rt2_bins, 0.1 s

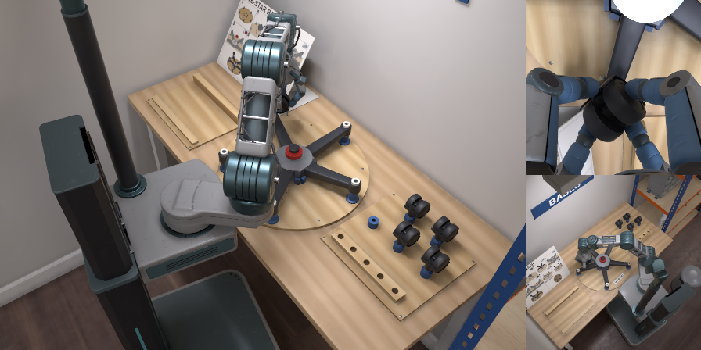R 459 284 162, -1 0 -100, -82 57 1, 42, tips 0 -33 157, 30 0 157, 0 28 156, -31 0 158. Base. Camera -83 -820 1130, 27 63 -73, 91 -41 -1

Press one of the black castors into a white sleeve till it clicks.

0 125 142 127 129 132 150 212 128 128 128 128 128 128 128 128 128 128 128 128 128 128 128
